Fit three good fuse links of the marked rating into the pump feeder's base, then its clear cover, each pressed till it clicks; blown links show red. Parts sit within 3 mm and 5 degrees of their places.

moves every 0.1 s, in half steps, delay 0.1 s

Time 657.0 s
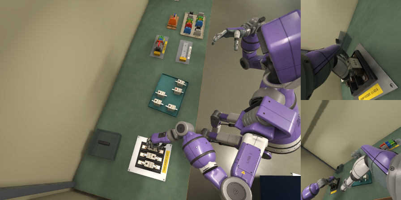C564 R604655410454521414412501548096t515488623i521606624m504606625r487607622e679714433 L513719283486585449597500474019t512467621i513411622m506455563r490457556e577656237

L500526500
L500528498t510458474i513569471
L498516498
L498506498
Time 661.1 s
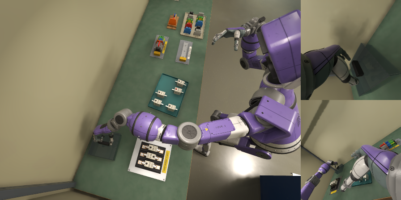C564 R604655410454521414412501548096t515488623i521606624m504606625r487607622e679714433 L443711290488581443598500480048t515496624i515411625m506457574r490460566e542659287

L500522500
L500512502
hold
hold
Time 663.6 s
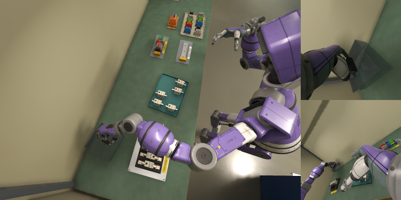C564 R604655410454521414412501548096t515488623i521606624m504606625r487607622e679714433 L453694287469581450585500448028t515474623i515406621m506456564r490458557e554652259

L552478483500538498500t505454475i510575469m500499499r500499499
L552484483500540498500
L552486483500540500500
L552490481500540500500
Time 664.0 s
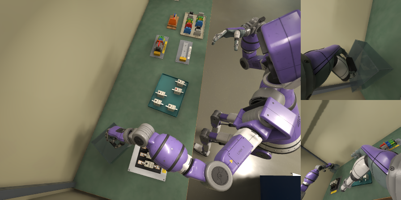C564 R604655410454521414412501548096t515488623i521606624m504606625r487607622e679714433 L463690284457581460568500427027t514472622i515405621m506455563r490457556e565653247

L552492483500540500500
L552496483502540498500
L552498483502540498500
L550498481500540500500
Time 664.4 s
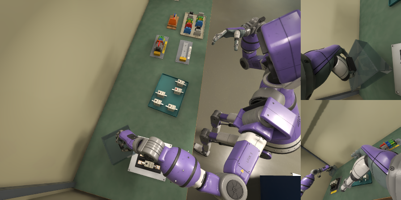C564 R604655410454521414412501548096t515488623i521606624m504606625r487607622e679714433 L474689281448581474545500411027t513471622i515404621m506455563r490457556e575655239

Re500500500 L552498481500540500500e541518477
L554500482500540500500
L554502482502540498500
L555506480500540498500
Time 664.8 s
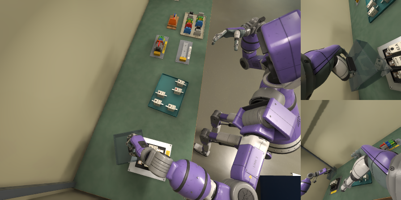C564 R604655410454521414412501548096t515488623i521606624m504606625r487607622e679714433 L484689277442581489518500402027t513471622i515403621m506455563r490457556e583659234

L557506478500540498500
L561510479500540500500
L563514477500538500500
L563524477500532498500
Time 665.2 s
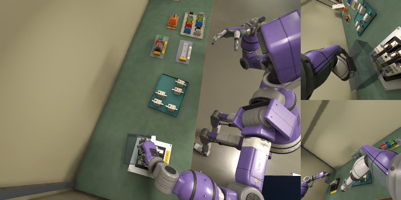C564 R604655410454521414412501548096t515488623i521606624m504606625r487607622e679714433 L496691274442581506490500400027t513471622i515403620m506455563r490457556e590661231

L557530480500524498500t509457476i510578470e532524492
L539534487500514498500e525520495
L520532493
L506520499
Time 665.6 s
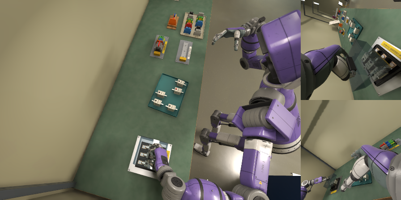C564 R604655410454522414412501548096t515488623i521606624m504606625r487607622e679713433 L506697270444581514475500403027t516471622i514403620m506455563r490457556e596665230

hold
L502500500
hold
L500502498t505457475i512578470
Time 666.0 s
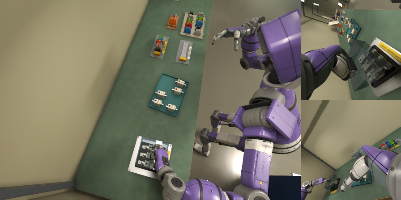C564 R604655410454521414412501548096t515488623i521606624m504606625r487607622e679714433 L507699270444582514475500403026t517471622i514403620m506455563r490457556e596665230

L496514497495502503500
L493528495491504506500
L495534495
L498532498
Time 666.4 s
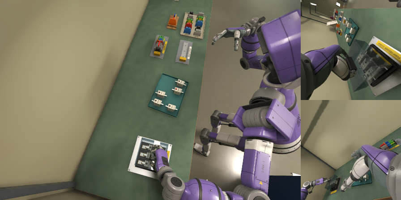C564 R604655410454521414412501548096t515488623i521606624m504606625r487607622e679714433 L506703269442581512474495404026t517470622i513403620m506455563r490457556e596665230

L500526500498500500500
L502520500
L502512500500500500500t504457474i512579469
hold
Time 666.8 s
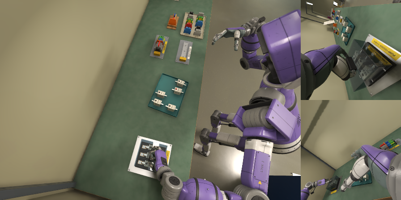C564 R604655410454521414412501548096t515488623i521606624m504606625r487607622e679714433 L506708269442581511474494404026t517470622i513403620m506455563r490457556e596666230

hold
L500498500
L500500500
L500506500
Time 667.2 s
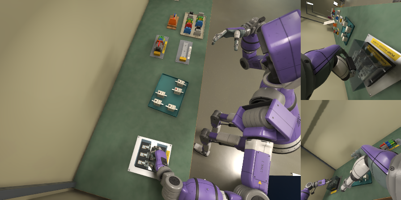C564 R604655410454521414412501548096t515488623i521606624m504606625r487607622e679714433 L506709269442581511474495404026t515469622i514402620m506455563r490457556e596666230

L500514500
L500522500
L500528500
L502530500t505458475
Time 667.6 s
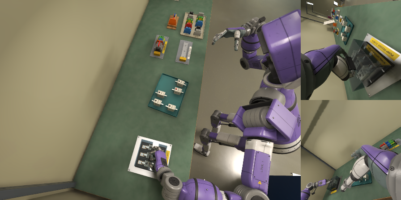C564 R605655410454521414412501548096t515488623i521606624m504606625r487607622e679714433 L506711269441580512474495403025t513469621i512401619m506455563r490457556e597666230

L500532502t508458476i513576476
L500536502
L499538504
L499526504
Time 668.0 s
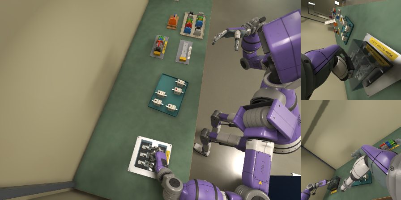C564 R605655410454521414412500548096t515488623i521606624m504606625r487607622e679714433 L506712269441579512475497403025t510468620i512401618m506455563r490457556e597667230

L499512506
L497500506t511459478
L499492506
L499486506
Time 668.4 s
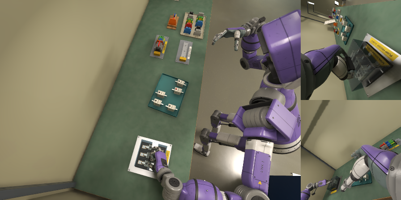C564 R604655410454522414412501548096t515488623i521606624m504606625r487607622e679714433 L506711269442581511475495403025t512468621i512401619m506455563r490457556e597666230

L499484506
L501484506
hold
hold
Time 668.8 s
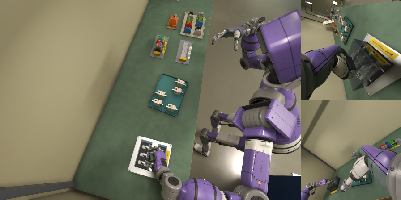C564 R604655410454522414412501548096t515488623i521606624m504606625r487607622e679714433 L506710269442581510474494404025t515468622i514401619m506455563r490457556e596665230

hold
L501494504t502477491i504548497
L501496504t500501500i501511502
L501496504i500499500
L500496500t500498499i500495498
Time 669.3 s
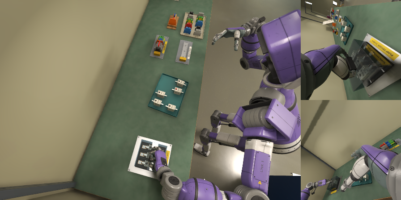C564 R604655411454521414412501548096t515488623i521606624m504606625r487607622e679714433 L506710270442581511474494404029t516473623i515403621m506455563r490457556e596665230

L500484498t499498499i499495498
L500466500t499501499m500500501e500500500
L502444502t498519502i500499503m500501505r500502505
L506428503t499524502i501505505m500500506r500503506
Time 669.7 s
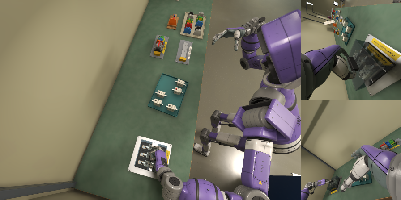C564 R604655410454521414412501548096t515488623i521606624m504606625r487607622e679714433 L506705269442581511474495404032t516474623i514398619m506455564r490457556e596665230

L519418506t500518501i501509505m500500506r500503507
L537414511i501511503m500500506r500501505e517498495
L556426518i500508502m500501505r500500504
L565444522t500501500i500505501
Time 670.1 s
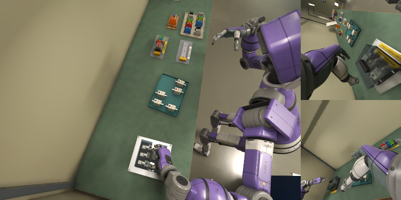C564 R604655410454521414412501548096t515488623i521606624m504606625r487607622e679714433 L511688271442581511474494404048t515495624i515407625m506456572r490460564e600664229

L565464520
L558476519
L544484514
L533488510
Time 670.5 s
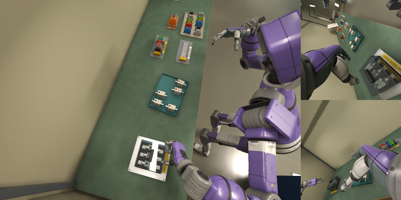C564 R604655410454521414412501548096t515488623i521606624m504606625r487607622e679714433 L524681275442581511474494404047t515495624i515410625m506457574r490460566e608665227

L517494505
hold
hold
hold
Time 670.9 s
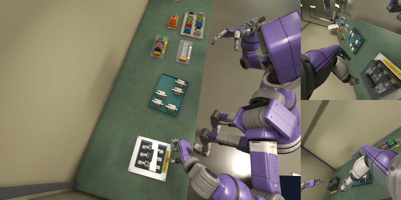C564 R604655410454521414412501548096t515488623i521606624m504606625r487607622e679714433 L527680276442581511474495404047t515495624i515410625m506457574r490460566e610665227

hold
hold
hold
hold
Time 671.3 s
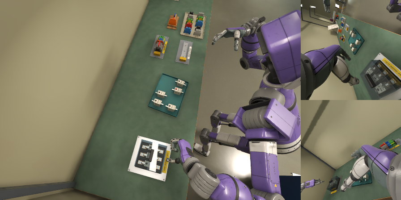C564 R604655410454521414412501548096t515488623i521606624m504606625r487607622e679714433 L527680276442581511474495404047t515495624i515410625m506457574r490460566e610665227

hold
hold
hold
hold
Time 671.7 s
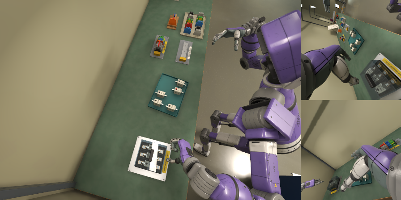C564 R604655410454521414412501548096t515488623i521606624m504606625r487607622e679714433 L527680276442581511474495404047t515495624i515410625m506457574r490460566e610665227

done
